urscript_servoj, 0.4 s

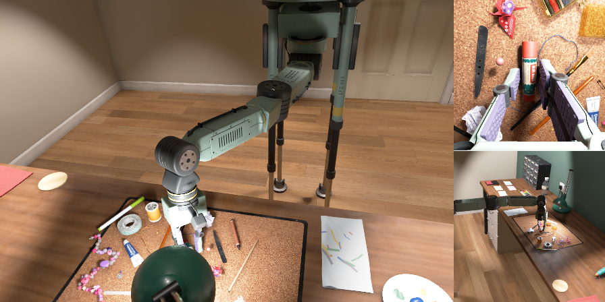R joints 4 94 84 24 -81 -89 105, 952 -195 26, 16 2 -99, 72 -68 10, 27. Torso joints 541. Camera 1369 67 636, -77 -27 -58, -27 96 -8
servoj([0.0723, 1.6457, 1.4594, 0.4211, -1.4068, -1.5515, 1.8315])
rq_move(198)
set_torso([0.541])

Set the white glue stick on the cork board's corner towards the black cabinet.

servoj([0.0724, 1.6463, 1.4588, 0.4207, -1.4067, -1.5519, 1.8342])
rq_move(224)
